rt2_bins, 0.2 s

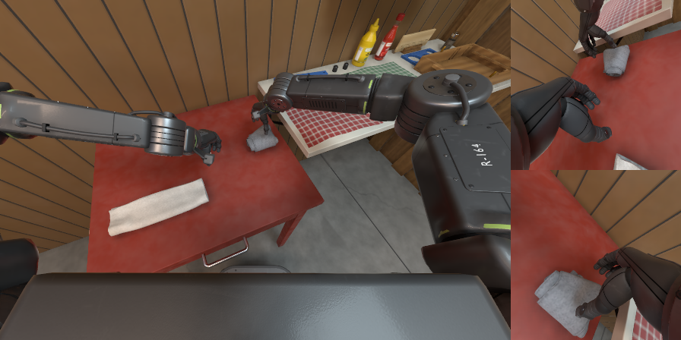R 610 -17 881, -4 -2 -100, 88 48 -5, 66, tips 12 0 105, 18 79 106, 3 78 105, -11 79 102, -23 78 90. L 450 126 914, 0 0 -100, -95 32 0, 41, tips 12 -13 105, 18 -66 105, 3 -66 105, -10 -66 102, -24 -68 91. Base. Head 0 57. Camera 124 1 1346, 54 0 -84, 0 -100 0

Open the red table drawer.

0 124 128 125 133 119 129 4 128 124 127 129 132 127 128 132 128 128 131 128 128 131 126 128 128 128 128 128 128 127 128 128 128 128 128 128 128 128 128 128 128 128 128 128 128 128 128 128 128 128
